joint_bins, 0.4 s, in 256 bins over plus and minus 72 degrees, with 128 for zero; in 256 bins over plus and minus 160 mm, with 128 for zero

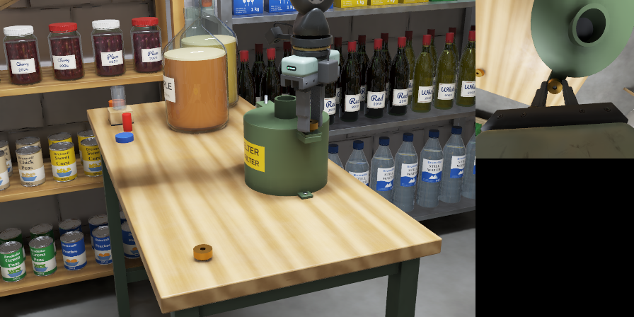R joints -23 62 -40 61 38 69 45, 712 47 150, 0 0 -100, 87 50 0, 29. Torso joints 491. Camera 272 -858 462, 30 89 -35, 94 -33 -2

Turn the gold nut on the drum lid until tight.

122 134 112 128 143 134 211 57 129
